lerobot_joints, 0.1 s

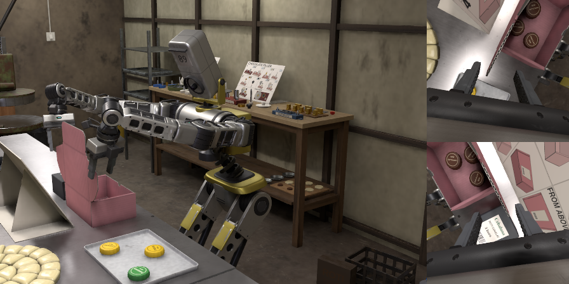R joints 97 24 -70 51 -85 98 -45, 594 -159 208, 9 33 -94, 97 -26 0, 60. L joints 100 28 -77 46 -79 97 -55, 600 206 208, 8 -34 -94, -97 -23 0, 60. Torso joints 287. Base. Camera 1215 1656 703, -57 -78 -25, -81 59 0
{"right_j1.pos": 96.7, "right_j2.pos": 24.4, "right_j3.pos": -69.7, "right_j4.pos": 51.4, "right_j5.pos": -85.0, "right_j6.pos": 98.3, "right_j7.pos": -44.9, "right_grip.pos": 55, "left_j1.pos": 100.0, "left_j2.pos": 27.5, "left_j3.pos": -77.1, "left_j4.pos": 45.8, "left_j5.pos": -78.6, "left_j6.pos": 97.5, "left_j7.pos": -54.7, "left_grip.pos": 55, "t1.pos": 287.2, "forward.pos": 0.0, "left.pos": 0.0, "turn_left.pos": 0.0}

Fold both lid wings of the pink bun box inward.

{"right_j1.pos": 95.3, "right_j2.pos": 24.3, "right_j3.pos": -70.0, "right_j4.pos": 52.2, "right_j5.pos": -85.3, "right_j6.pos": 96.7, "right_j7.pos": -44.7, "right_grip.pos": 55, "left_j1.pos": 98.6, "left_j2.pos": 27.7, "left_j3.pos": -77.2, "left_j4.pos": 47.1, "left_j5.pos": -78.8, "left_j6.pos": 95.8, "left_j7.pos": -54.1, "left_grip.pos": 55, "t1.pos": 287.3, "forward.pos": 0.0, "left.pos": 0.0, "turn_left.pos": 0.0}
